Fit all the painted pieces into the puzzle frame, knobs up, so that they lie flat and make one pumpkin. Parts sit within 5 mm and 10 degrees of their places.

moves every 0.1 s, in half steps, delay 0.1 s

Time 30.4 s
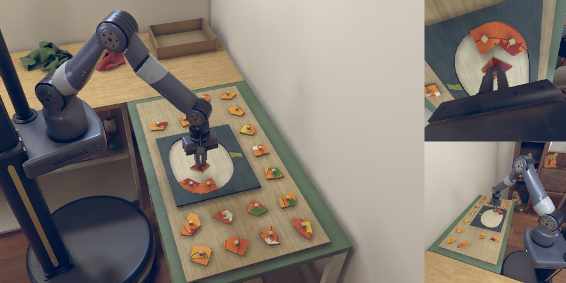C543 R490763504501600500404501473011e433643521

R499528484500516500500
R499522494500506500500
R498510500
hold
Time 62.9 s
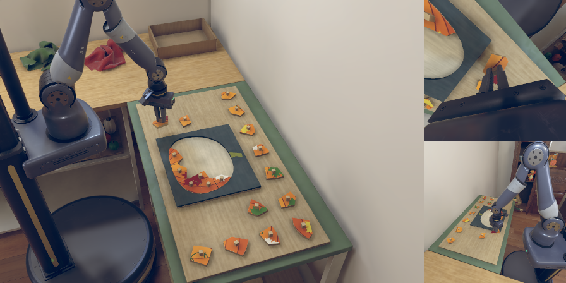C543 R452760563501600501401500512011e414627553

R531500447500416500500
R531498447498416500500
R531498447498416498500
R530500449500416500500
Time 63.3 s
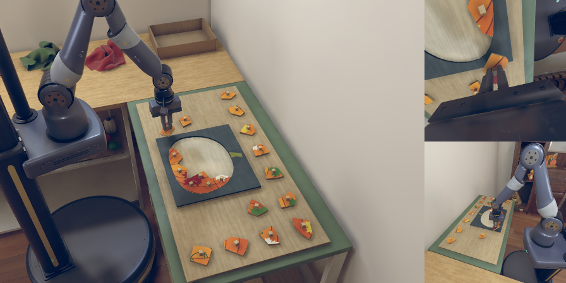C543 R459760552501600500413501451011e417628546

R532500447500416500500
R531500447500418500500
R531498447500416498500
R530498449498416498500
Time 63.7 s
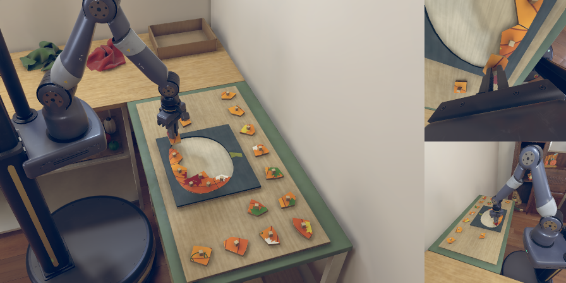C543 R465761542501600501450501413011e420629542

R531500447498416500500
R531500447498416500500
R531500447500416500500
R530498449500416500500
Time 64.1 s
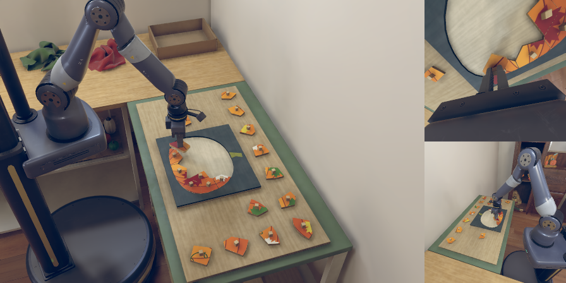C543 R473761529501600501518501402011e424633534

R530498449500416500500
R530500449498416498500
R530500449498420498500
R527500452500426500500
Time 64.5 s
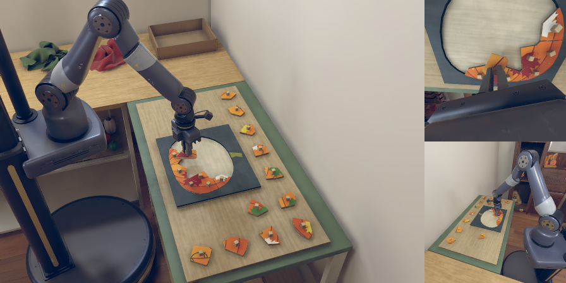C543 R479761519501600501567500425011e426635530

R524504460500434500500
R518514469498446500500
R512522478498462500500
R507528485500476500500
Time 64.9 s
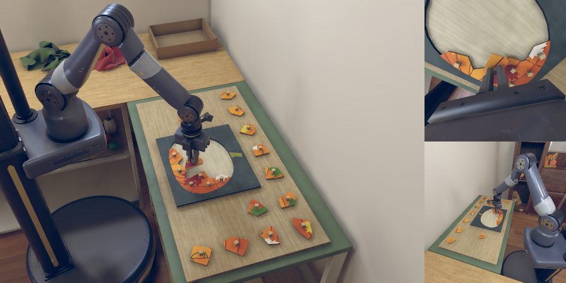C543 R484763511500600501593500464011e431640524

R503524493
R500516500500498498500
R498506502
hold
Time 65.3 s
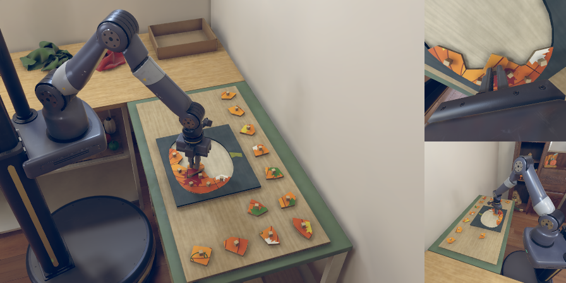C543 R485767510501600501595499469011e433642523

hold
hold
hold
hold
R500498502
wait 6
R498504500
R496508499
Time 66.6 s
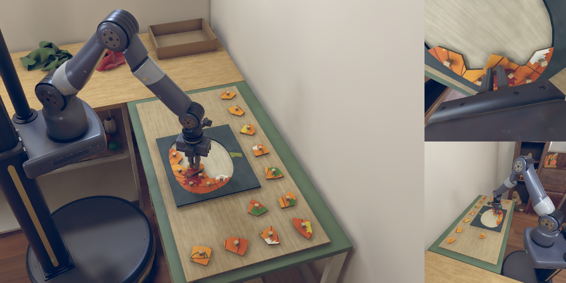C543 R485768510501600501595499469011e433643523

R496510499500498502500
R498510500
R498508498
R496506497
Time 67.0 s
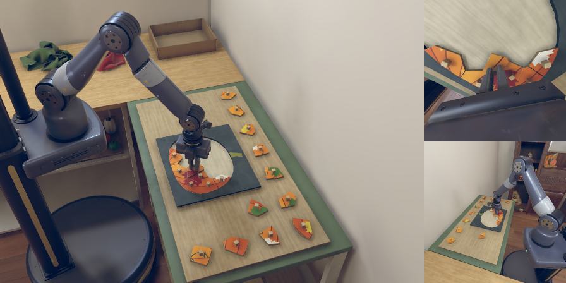C543 R484770510500600501595500470011e434644523

R496506497
R498506500
hold
hold
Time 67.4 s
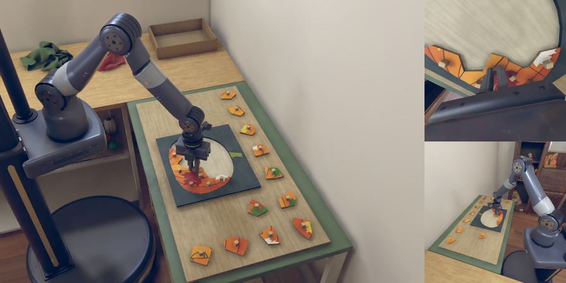C543 R484771509501600501595500469011e434645522

hold
R498500500500500500516
hold
R498500500
hold
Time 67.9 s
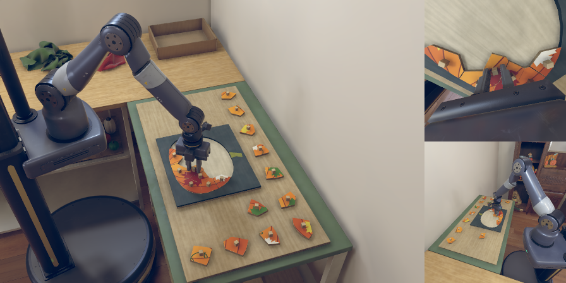C543 R484771509500600501595500469027e434645522

R500488502
R501468504
R505458515500502498500
R508460532500504498500
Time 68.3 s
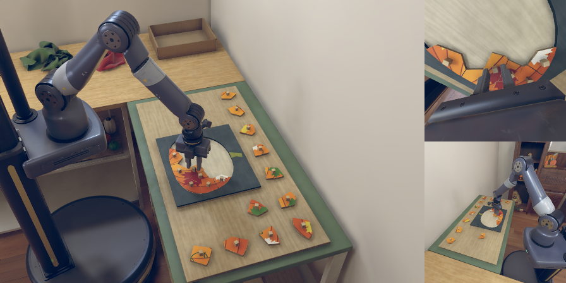C543 R484766511501600501595499469027e432641524

R515474558502506498500
R523488584504510501500
R529496605504514499500
R532498618504516499500
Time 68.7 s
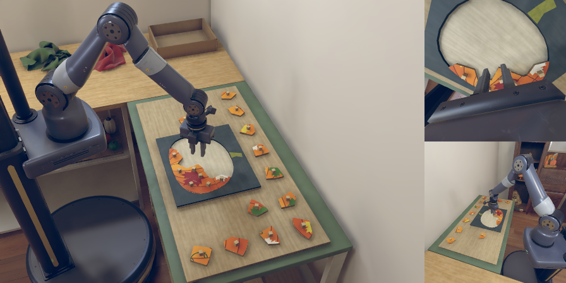C543 R489762528502600503592499462027e432640533

R534498622504514499500
R535500625505514497500
R535500627505516497500
R535500625505516497500
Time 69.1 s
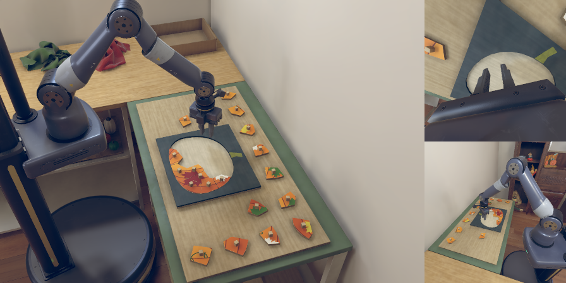C543 R497762555503600505588500452027e436643546

R535498625505516497500
R536498623505514497500
R536498623505514497500
R534500622505516497500
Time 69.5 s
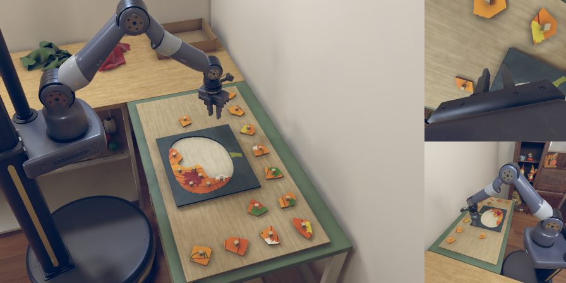C543 R504762579506600507582500443027e438647557

R533500624505516497500
R535498625505516497500
R534498619505514497500
R532500612505514497500
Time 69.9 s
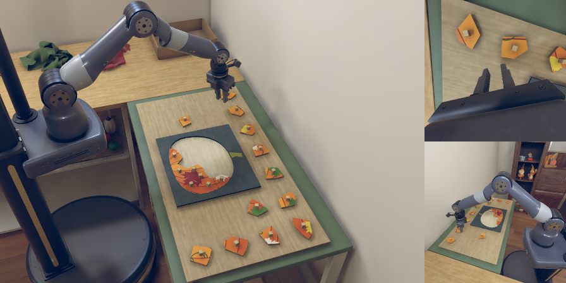C543 R512762610508599509574500433027e441660573

R527506595505512497500
R521514573505508497500
R513520547502506498500
R508520524
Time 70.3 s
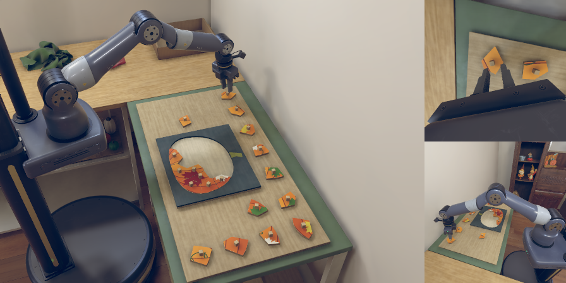C543 R516765626510599511570501428027e443670581

R503514507
hold
hold
hold
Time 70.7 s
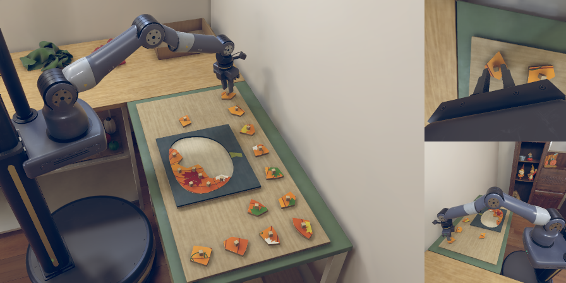C543 R517767628511599511569501428027e444674583

hold
hold
hold
R499498496
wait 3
R498512498
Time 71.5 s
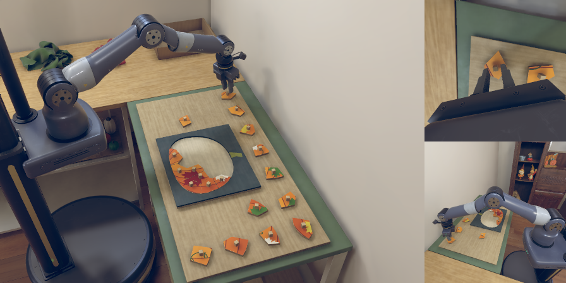C543 R517767627511599511569501428027e444674582

R498522498
R498524498
R498514498
R498508498
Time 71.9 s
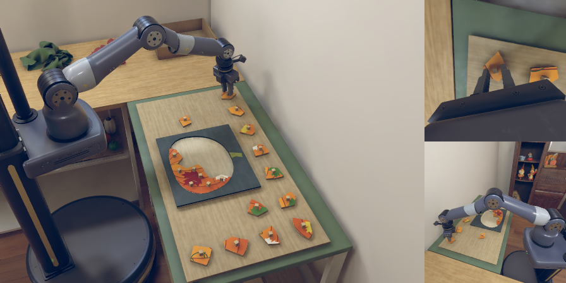C543 R517771627510599511569501428027e444676583

hold
hold
hold
R498498498500500498473
hold
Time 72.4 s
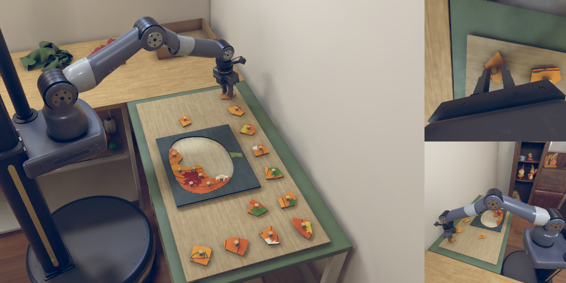C543 R517773627511599511569501428027e444676583

hold
hold
hold
hold
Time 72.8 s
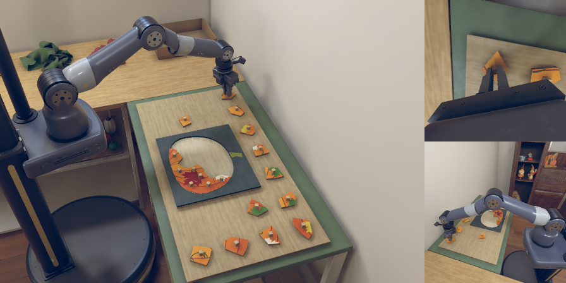C543 R517772627511599511569500428011e444676583

R498482498
R497456495
R493440482500502502500
R486444465500506502500
R477462439500508500500
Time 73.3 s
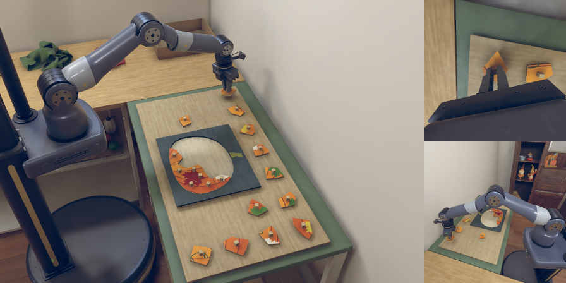C543 R516765626511599511569500427011e443671581

R467480414500512500500
R461492397500514500500
R456498388500516500500
R455498382500516500500
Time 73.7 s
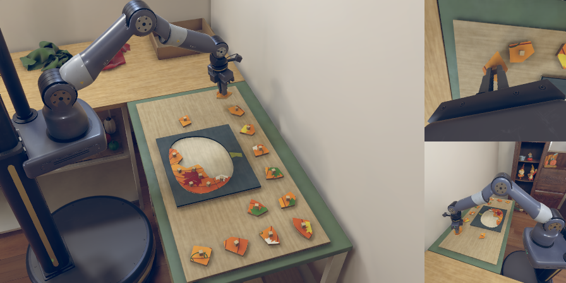C543 R509760606512599510561501421011e437652569

R455498382500516502500
R455498384498516502500
R455500384498516500500
R455498382500516500500
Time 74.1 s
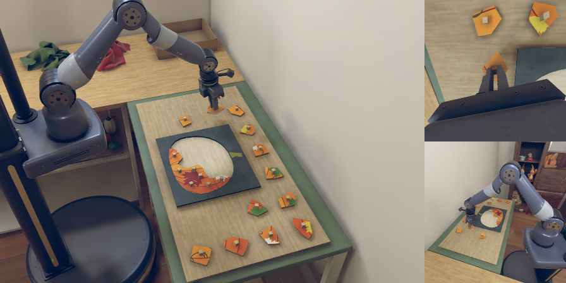C543 R500760580513599508551500414011e433642557

R455498382500516500500
R455498384500516500500
R455500384498518502500
R455500384498518502500
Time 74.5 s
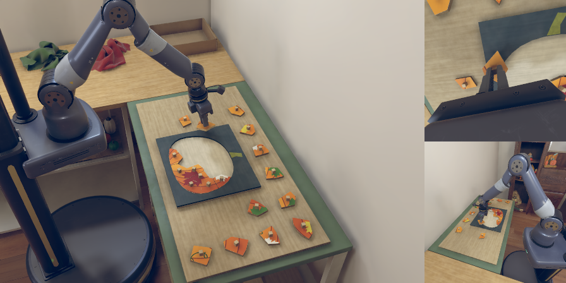C543 R491760555514599507540501408011e428636544

R455500384500516500500
R459500392500514500500
R465504408498512500500
R473512428498510500500
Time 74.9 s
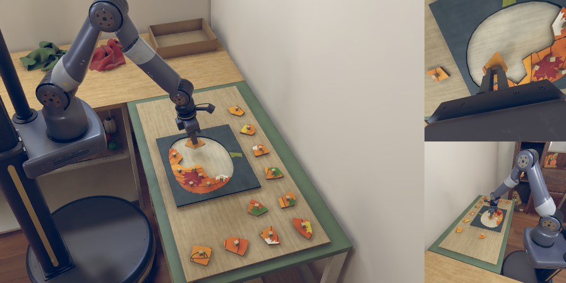C543 R482760530515599505529501404011e424633532

R479524449500508502500
R488528469
R494526487498502500500
R499518496
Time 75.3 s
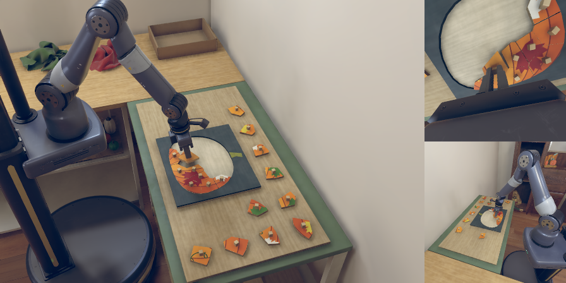C543 R478765520515599504524501403011e426636527

hold
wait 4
R498500502
hold
R500498502
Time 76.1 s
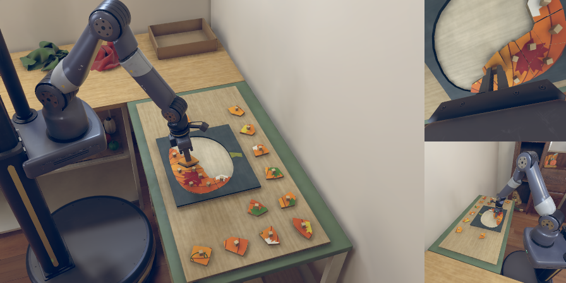C543 R478767520515599503524500403011e427636527

hold
hold
R498500500
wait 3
R498502500502504498500
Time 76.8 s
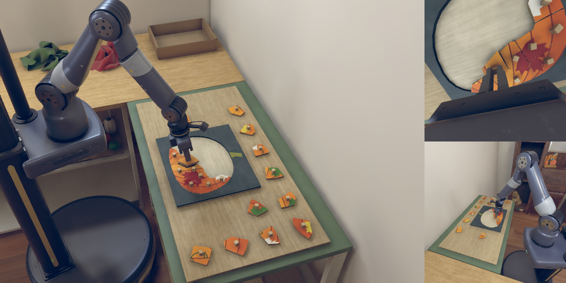C543 R478767520515599503524500403011e427636527

R496506499502508498500
R496510499
R498512500
R496510497
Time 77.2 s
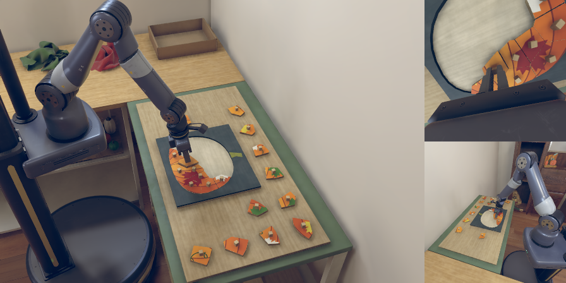C543 R478769520516599504521501402011e428637527

R496506497
R496506497
R498506500
hold
